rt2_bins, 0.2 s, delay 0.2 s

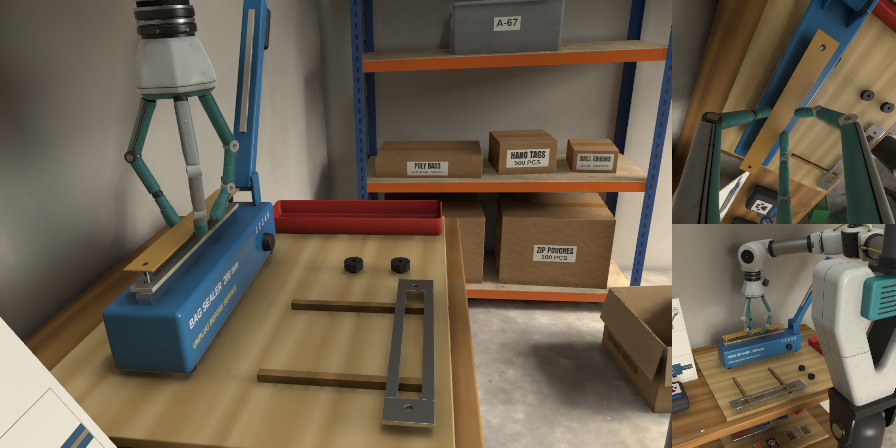R 624 -3 133, 0 0 -100, -100 0 0, 39, tips 0 -28 200, 21 12 199, -22 13 199. Base. Camera 351 551 349, 18 -91 -36, -98 -17 -6

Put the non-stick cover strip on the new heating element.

0 128 128 127 128 128 128 220 128 128 128 128 128 128 128 128 128 128 128 128
